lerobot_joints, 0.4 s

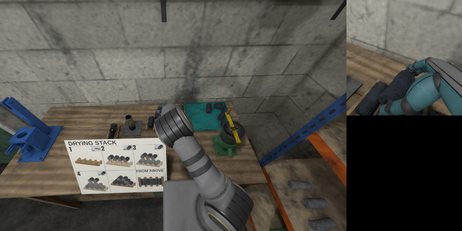R joints -46 50 -38 99 -60 -34 116, 576 219 110, 2 54 -84, 100 -3 0, 81, tips 20 0 104, 19 97 101, 1 89 105. Torso joints 573. Base. Head -3 50. Camera 17 156 761, 64 -3 -77, -5 -100 0
{"j1.pos": -45.5, "j2.pos": 50.4, "j3.pos": -38.0, "j4.pos": 99.4, "j5.pos": -60.2, "j6.pos": -33.8, "j7.pos": 116.0, "grip.pos": 100, "thumb_x.pos": 20.1, "thumb_y.pos": -0.5, "thumb_z.pos": 104.4, "index_x.pos": 18.8, "index_y.pos": 96.9, "index_z.pos": 100.8, "middle_x.pos": 1.2, "middle_y.pos": 89.1, "middle_z.pos": 105.0, "t1.pos": 573.1, "forward.pos": 0.0, "left.pos": 0.0, "turn_left.pos": 0.0, "pan.pos": -2.9, "tilt.pos": 49.9}

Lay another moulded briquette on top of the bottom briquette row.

{"j1.pos": -44.0, "j2.pos": 56.3, "j3.pos": -34.5, "j4.pos": 96.7, "j5.pos": -48.2, "j6.pos": -39.6, "j7.pos": 111.3, "grip.pos": 82, "thumb_x.pos": 17.9, "thumb_y.pos": 18.9, "thumb_z.pos": 104.1, "index_x.pos": 18.9, "index_y.pos": 94.0, "index_z.pos": 101.7, "middle_x.pos": 3.0, "middle_y.pos": 68.8, "middle_z.pos": 105.1, "t1.pos": 572.6, "forward.pos": 0.2, "left.pos": 0.2, "turn_left.pos": 0.0, "pan.pos": -2.8, "tilt.pos": 49.9}
